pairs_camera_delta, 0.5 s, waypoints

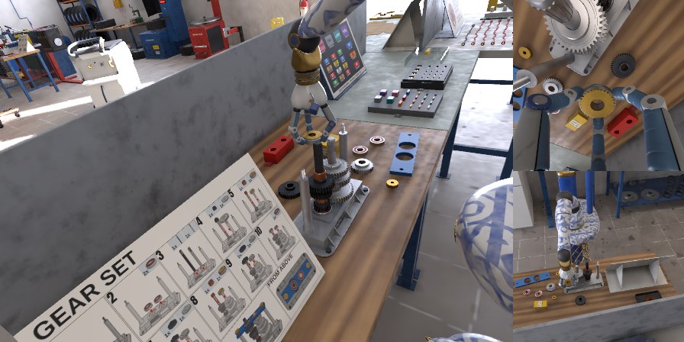R 147 -94 830, 16 82 55, -86 -16 49, 47, tips 0 -33 146, 27 15 146, -26 15 146. Base. Camera 555, -17 -83 -54

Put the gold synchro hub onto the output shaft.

position x=+11 y=-31 z=-83 rotation rx=-0.5 ry=+0.3 rz=-0.3 grip=-15 thumb thumb_x=+0 thumb_y=+13 thumb_z=-5 index index_x=-20 index_y=-12 index_z=-9 middle middle_x=+19 middle_y=-10 middle_z=-9
